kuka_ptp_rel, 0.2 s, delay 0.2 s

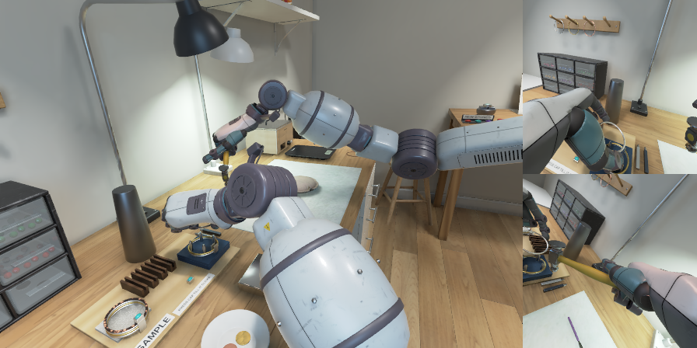R joints 103 13 -31 63 41 -74 -7, 1044 -92 138, 14 1 -99, 86 49 13, 0, tips 83 119 97, 33 54 71, 7 54 66. L joints 81 26 -27 95 20 -70 74, 973 167 108, 44 -48 -76, -82 -55 -13, 44, tips 22 -14 154, 22 -103 155, 9 -55 83. Torso joints 271. Base. Camera 601 559 426, 42 -82 -38, -90 -44 -6

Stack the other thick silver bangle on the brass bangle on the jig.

L: PTP_REL {A1 -2.82, A2 -1.89, A3 2.32, A4 -0.02, A5 -0.65, A6 3.64, A7 3.55}
L: GRIP(29.3)
